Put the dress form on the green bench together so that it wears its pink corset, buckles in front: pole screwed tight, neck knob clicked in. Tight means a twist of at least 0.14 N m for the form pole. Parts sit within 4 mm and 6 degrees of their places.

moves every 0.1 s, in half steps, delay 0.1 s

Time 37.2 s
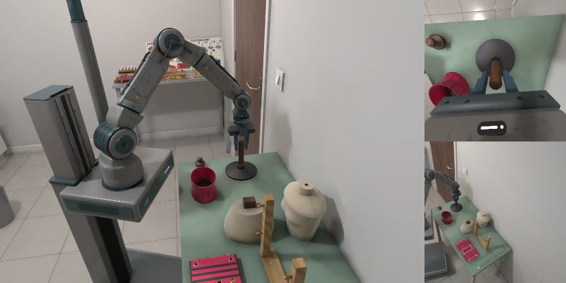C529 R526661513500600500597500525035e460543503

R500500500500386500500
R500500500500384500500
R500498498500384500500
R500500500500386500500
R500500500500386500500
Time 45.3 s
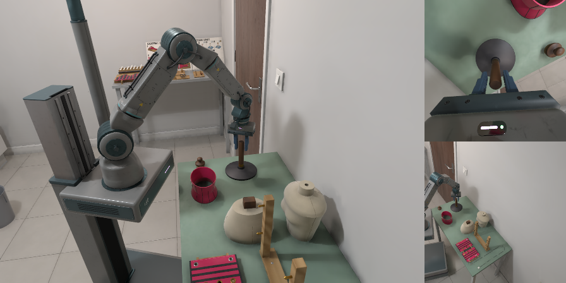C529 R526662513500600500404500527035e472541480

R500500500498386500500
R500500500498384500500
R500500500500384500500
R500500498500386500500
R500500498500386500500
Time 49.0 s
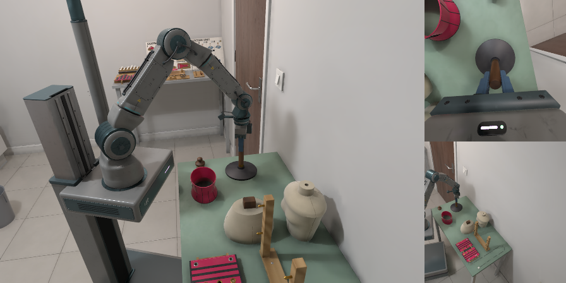C529 R526662513500600500528500596023e465541493

R498500500500614500500
R498500500500616500500
R498500500500616500500
R498500500500614500500
R498502500500614500500
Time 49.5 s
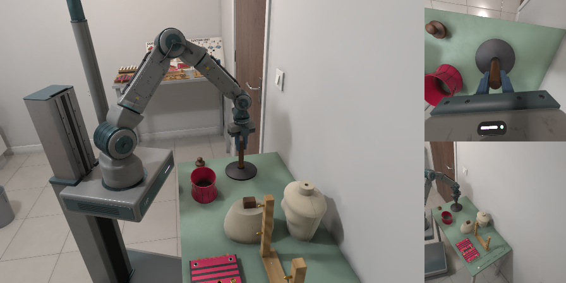C529 R526662513500600500597500523023e461544503

R498502500500614500500
R498502500500614502500
R498502500500608502512
R498502500500570500500
hold
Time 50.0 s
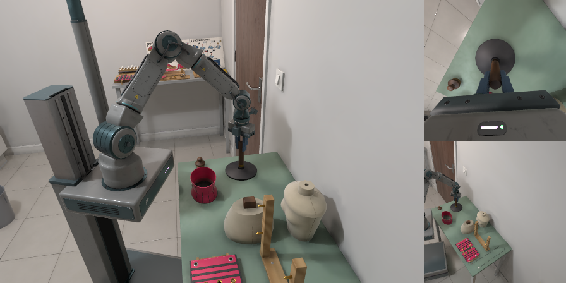C529 R526662513500600500570500429023e456548513

hold
hold
hold
R500498498500492500500
R500498500500456500500e504496491
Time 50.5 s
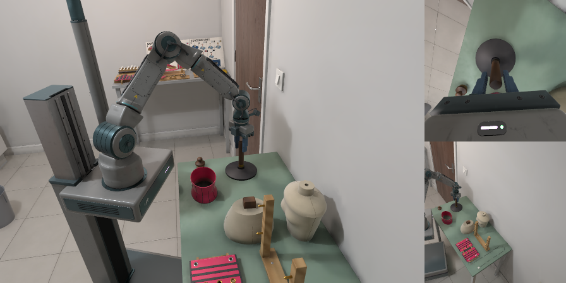C529 R526662513500600500562500421035e456549514

R500500500500414500500
R500500500500392500500
R500498498500388500500
R500498498500388500500
R500500500500390500500
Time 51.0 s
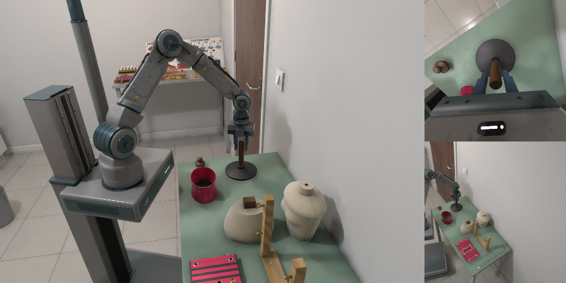C529 R525662513500600500598500481035e459545508

R500500500500390500500
R500500500500390500500
R500498500500388500500
R500500500500388500500
R500500498500390500500
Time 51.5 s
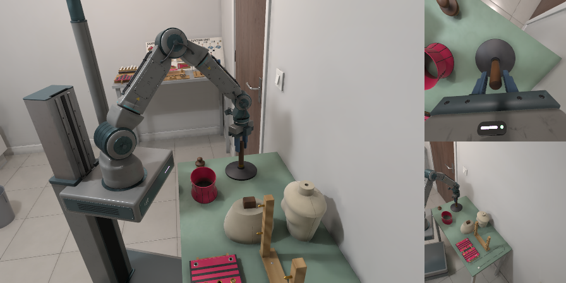C529 R525662513500600500568500573035e463542498

R500498498500390500500
R500498500500390500500
R500500500500388500500
R500500500500388500500
R500500498500390500500e515500473
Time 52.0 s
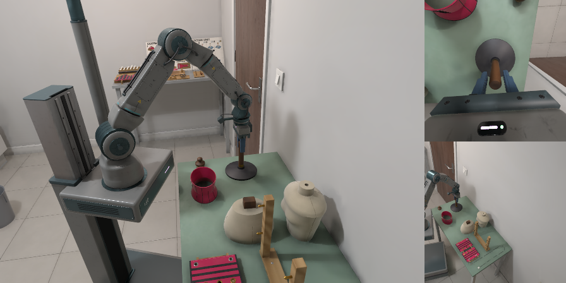C529 R526662513500600500473500596035e468541488

R500500500500390500500
R500500502500390500500
R500500498498390500500
R499500498498388500500
R498500500500388500500
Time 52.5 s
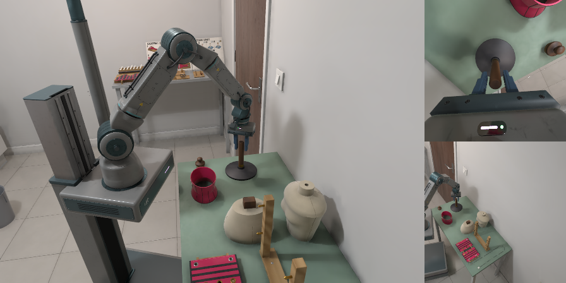C529 R526662513500600500404500529035e472541480

R500500500500390500500
R500500498500390500500
R500500500500388500500
R500500500500388500500
R500500500500398500500
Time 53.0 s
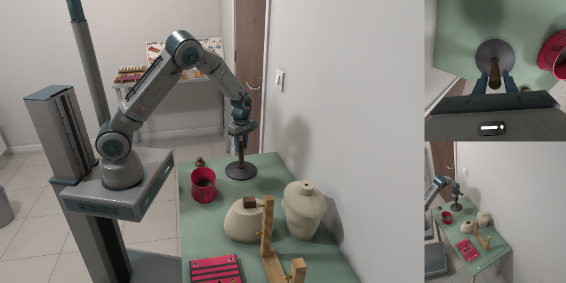C529 R525662513500600500425500434035e477543470

R500500500500436500500
R500500500500474500500
hold
R500500500500502500465
R500500500500502500500
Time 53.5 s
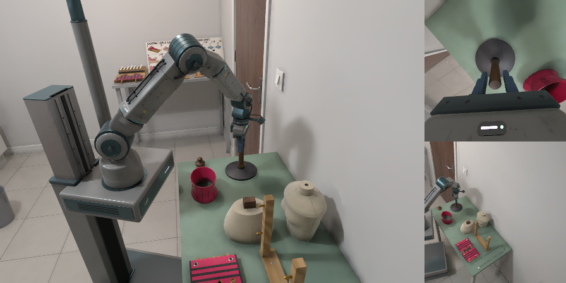C529 R526662513500600500467500406035e479545466

R500500500
hold
hold
hold
R500500498500544500500
R500500498500588500500
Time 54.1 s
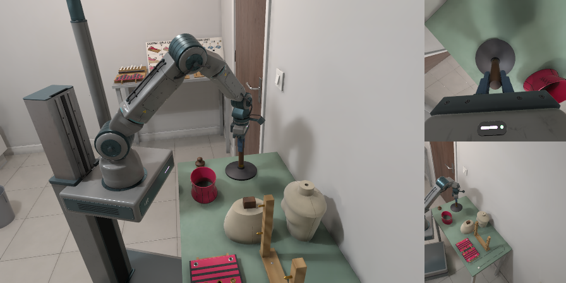C529 R526662513500600500463500407023e479545466

R498500500500608500500
R498502500500610500500
R500502500500610500500
R500502500500610500500
R500502500500610500500e480492540
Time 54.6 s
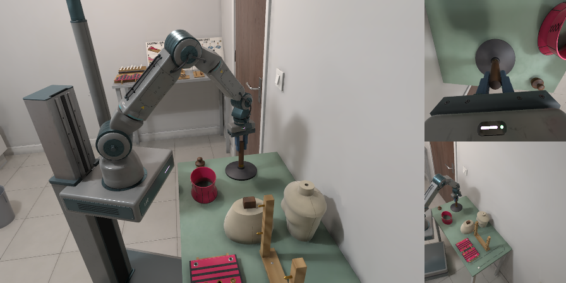C529 R526662513500600500402500478023e475542474

R500502500500608500500
R500502500500608498500
R500502500500606498500
R500502500500592498500
R500502500500576498500
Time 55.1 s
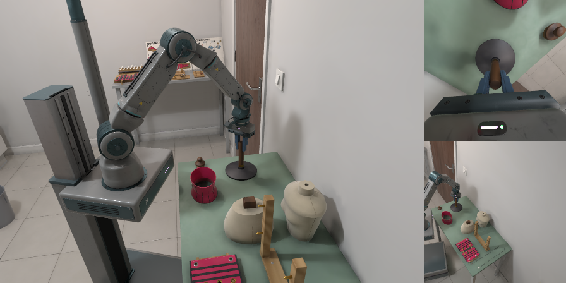C529 R526662513500600500427500568023e471541483

R500502500500558498500
R500502500500544498500
R500502498500526500500
R500502500500512500500
hold
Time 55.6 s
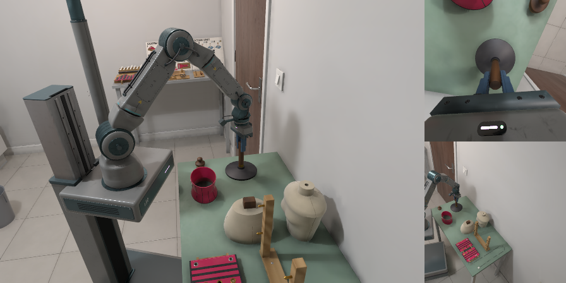C529 R526662513500600500458500591023e469541487

hold
R500502500500502500527
hold
hold
hold
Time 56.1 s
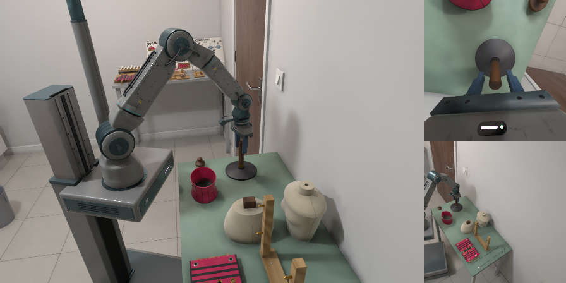C529 R526662513500600500460500592050e469541487

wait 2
R500484500
R499462498500502500500
R499432496500518500500
R498410489500536500500
R499416461500550500500
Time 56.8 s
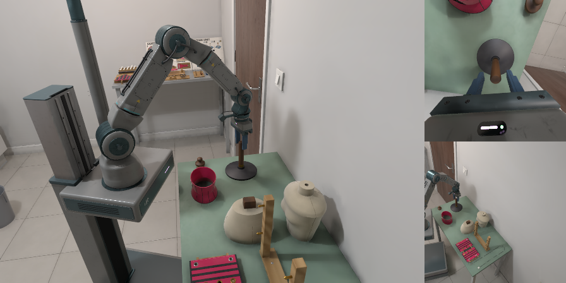C529 R526655513500600500464500593050e465537486

R498436425500558500500
R498468399500562500500
R498490390500562500516
R498502388500560502500
R499502386500560502500
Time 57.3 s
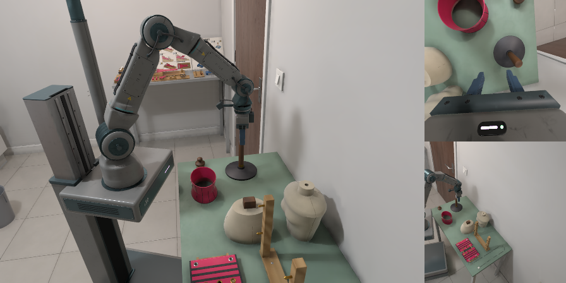C529 R525641494501600500515500599059e456529478

R497502384500560500500e495494476
R497502386500560500500
R498502388500560500500
R499502386500560500500
R497502386500560500500
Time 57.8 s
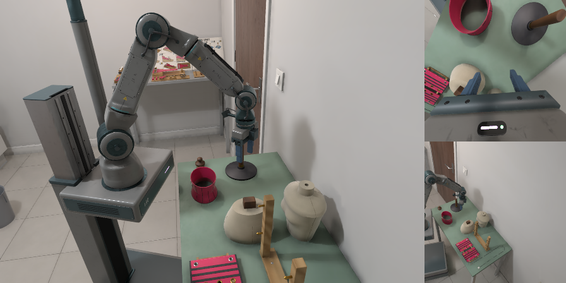C529 R524642464500600500565500576066e456528471

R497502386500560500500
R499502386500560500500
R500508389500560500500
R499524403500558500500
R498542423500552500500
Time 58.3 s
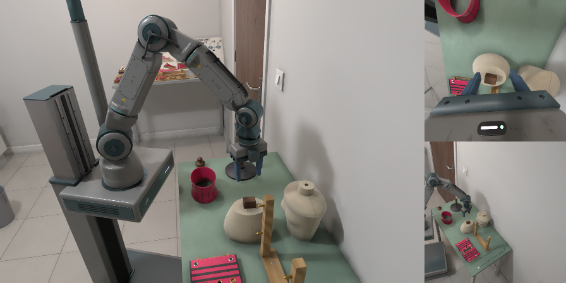C529 R524643434500600501595500530066e460530463

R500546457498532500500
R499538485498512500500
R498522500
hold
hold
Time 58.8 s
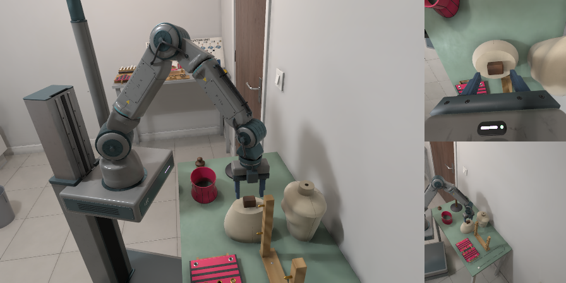C529 R523652423500600500600500506066e468535460

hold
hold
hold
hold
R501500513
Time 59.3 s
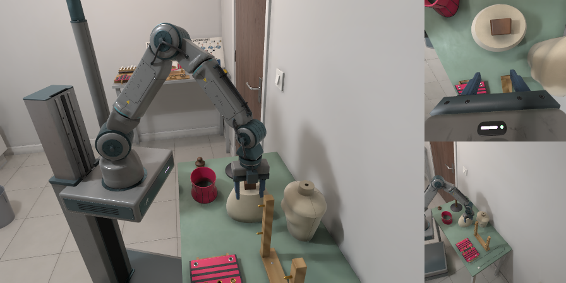C529 R523652423500600500600500506066e468535460

R504500526
R507500549500502500500
R509498564
R508498568
R509500558500502500500
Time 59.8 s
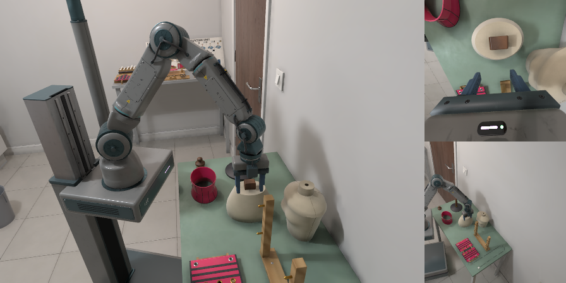C529 R525652432500600500600500505066e467534465

R505500538
R503500521
hold
hold
hold
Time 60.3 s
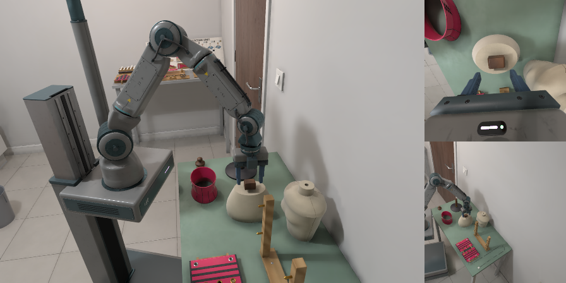C529 R526652442500600500600500504066e466534469

R503500513
R506500528502500500500
R505500532
R505500524500502500500
R501500513
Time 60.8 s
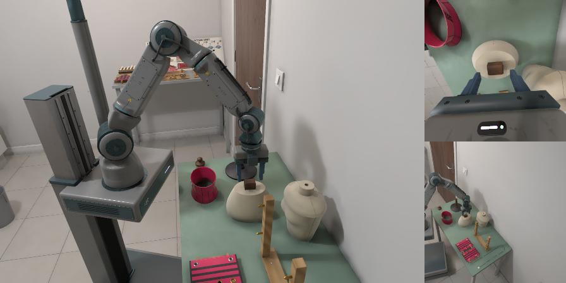C529 R527652447500600501600500504066e466534471

hold
hold
hold
R500512500
R500526498e517514506
R500540498
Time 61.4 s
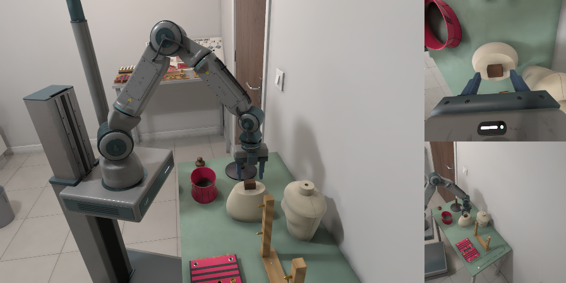C529 R527653448500600500600500503066e466534472

R500542500
R498534500
R500520500
R500508500
hold
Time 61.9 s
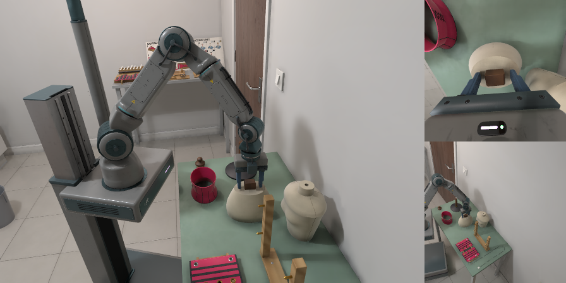C529 R527662447500600500600500503066e471539472

hold
R500500500500500500460
R500500500500500500460
R500500500500500500460
R500500500500500500490
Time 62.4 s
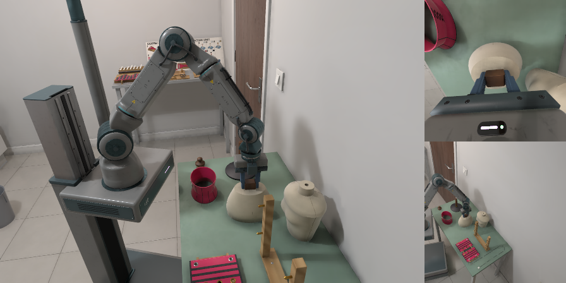C529 R527662447500600500600500503039e472539472

R500500500500500500490
R500500500500500500490
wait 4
R500482500500496500500
R500462502500488500500
R500430508500472500500
R499402520500456500500
R499392537500448498500
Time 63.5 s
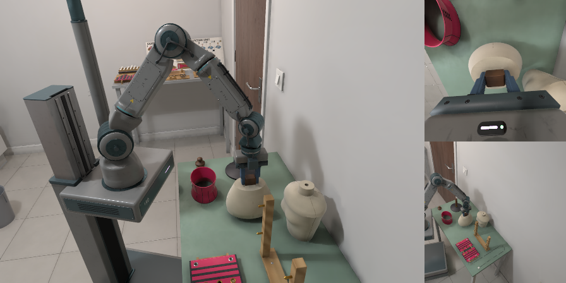C529 R527655448500600500599500513040e467535472

R497398553500444498500
R498408567500444500500
R500414576500444500500
R498422584500444500500
R499428590500444500500
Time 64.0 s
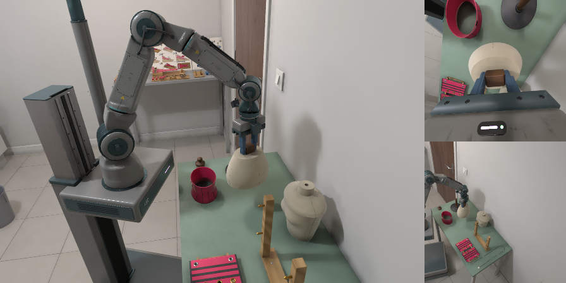C529 R527630463499600500581500559040e451526471

R497436596500444500500
R498442600502444500500
R498448602502444499500
R498452602500444498500
R497464606500444500500
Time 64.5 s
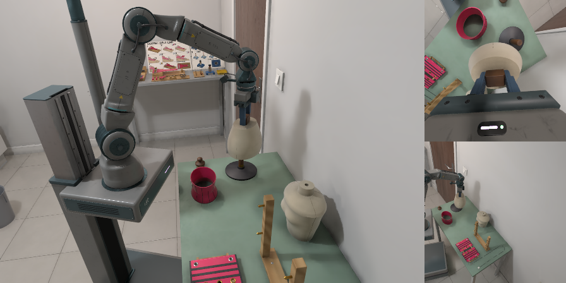C529 R526613488499600500541500591040e445523473

R497482606500444500500
R499522588500446500500
R499554564500452500500
R499558531502470500500
R500542508e511508515
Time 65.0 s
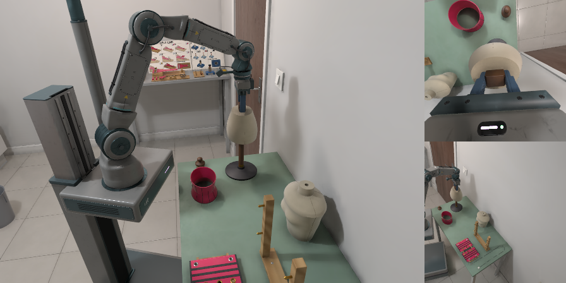C529 R526615512499600500492500600040e449527480

R499520498500498500500
hold
hold
hold
hold
hold
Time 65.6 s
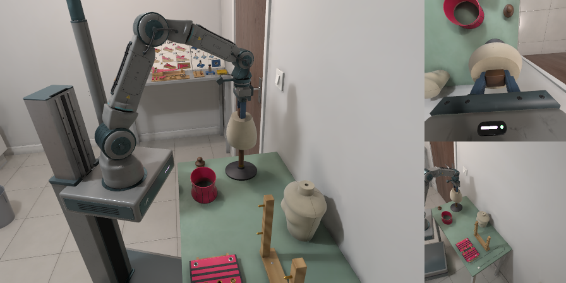C529 R526621513499600500487500599040e450528482

R499500498500502500500
R499502498
R499506498500502500500
R500508500
R500510500
R498508500
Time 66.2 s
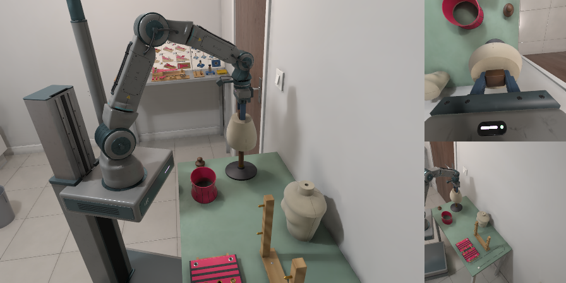C529 R526623513499600500488500599040e451528483

R498508500
R500508500
R500510500
R500510500
R498510500
